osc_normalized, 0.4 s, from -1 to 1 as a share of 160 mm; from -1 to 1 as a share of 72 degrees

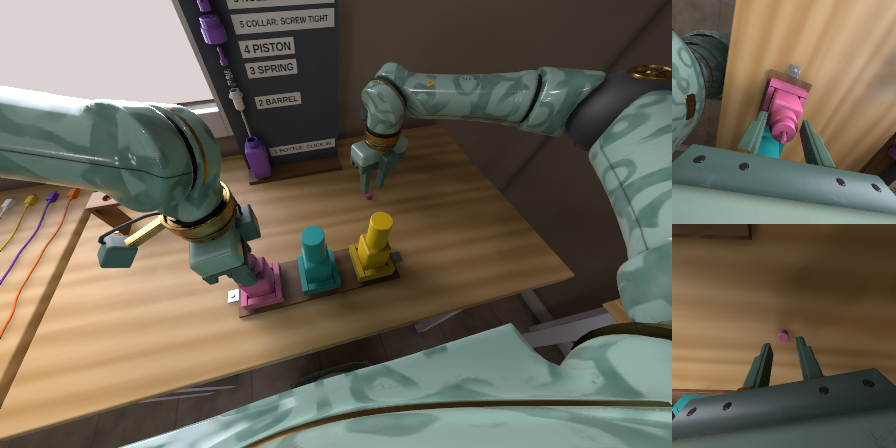R 514 -202 49, -1 1 -100, 25 -97 -1, 33. L 340 82 118, 1 -1 -100, 99 11 1, 47. Base. Camera 159 -18 444, 55 -14 -82, -25 -97 0

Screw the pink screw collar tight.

[0.000, 0.000, 0.000, 0.000, 0.000, 0.000, 0.40, -0.001, -0.004, 0.003, -0.003, 0.006, 0.679, 0.15, 0.000, 0.000, 0.000]
